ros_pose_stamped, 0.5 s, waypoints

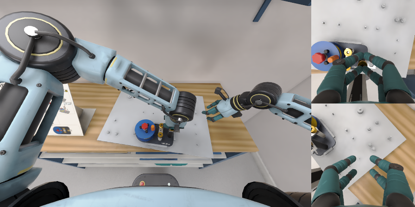R 416 -271 145, 31 30 -90, 68 -73 -1, 30, tips 19 -23 131, 19 23 131, -19 23 131, -19 -23 131. L 359 -82 134, 26 -2 -97, -5 -100 1, 0, tips 18 8 130, 19 -6 131, -19 -8 129, -19 5 129. Base. Head 0 52. Camera 127 -2 581, 62 0 -78, 0 -100 0
right_pose: {position: {x: 0.4160, y: -0.2706, z: 0.1450}, orientation: {x: -0.907, y: -0.357, z: -0.206, w: 0.084}}
right_gripper: {position: 0.0297}
right_thumb: {thumb_x: 0.0187, thumb_y: -0.0231, thumb_z: 0.1314}
right_index: {index_x: 0.0186, index_y: 0.0227, index_z: 0.1313}
right_middle: {middle_x: -0.0186, middle_y: 0.0235, middle_z: 0.1309}
right_ring: {ring_x: -0.0186, ring_y: -0.0231, ring_z: 0.1310}
left_pose: {position: {x: 0.3592, y: -0.0824, z: 0.1337}, orientation: {x: 0.991, y: -0.026, z: 0.132, w: 0.007}}
left_gripper: {position: 0.0000}
left_thumb: {thumb_x: 0.0185, thumb_y: 0.0076, thumb_z: 0.1301}
left_index: {index_x: 0.0186, index_y: -0.0055, index_z: 0.1305}
left_middle: {middle_x: -0.0186, middle_y: -0.0078, middle_z: 0.1292}
left_ring: {ring_x: -0.0186, ring_y: 0.0048, ring_z: 0.1293}
base: {forward: 0.0000, left: 0.0000, turn_left: 0.000}
head: {pan: 0.001, tilt: 0.899}

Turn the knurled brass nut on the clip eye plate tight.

right_pose: {position: {x: 0.4170, y: -0.2704, z: 0.1448}, orientation: {x: -0.908, y: -0.357, z: -0.205, w: 0.084}}
right_gripper: {position: 0.0303}
right_thumb: {thumb_x: 0.0187, thumb_y: -0.0235, thumb_z: 0.1315}
right_index: {index_x: 0.0186, index_y: 0.0231, index_z: 0.1313}
right_middle: {middle_x: -0.0186, middle_y: 0.0236, middle_z: 0.1308}
right_ring: {ring_x: -0.0186, ring_y: -0.0229, ring_z: 0.1311}
left_pose: {position: {x: 0.3486, y: -0.0946, z: 0.1291}, orientation: {x: 0.771, y: -0.623, z: 0.105, w: 0.085}}
left_thumb: {thumb_x: 0.0185, thumb_y: 0.0061, thumb_z: 0.1296}
left_index: {index_x: 0.0186, index_y: -0.0020, index_z: 0.1292}
left_middle: {middle_x: -0.0186, middle_y: -0.0055, middle_z: 0.1289}
left_ring: {ring_x: -0.0186, ring_y: 0.0021, ring_z: 0.1287}
